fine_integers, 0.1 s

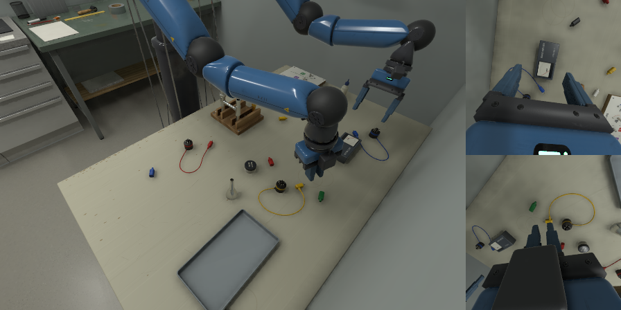R 694 -107 996, 8 18 -98, -38 -90 -20, 16. L 683 209 1027, 2 -35 -94, -100 -7 0, 81. Base. Camera 819 -519 1470, -49 46 -74, 68 73 1
69372,-10743,99618,-28866,5855,-581,1595,68290,20899,102705,21012,-19625,3715,8101,0,0,0

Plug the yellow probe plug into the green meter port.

69404,-10741,97673,-28864,5862,-586,1595,68323,20901,100760,21016,-19626,3721,8101,18,10,0
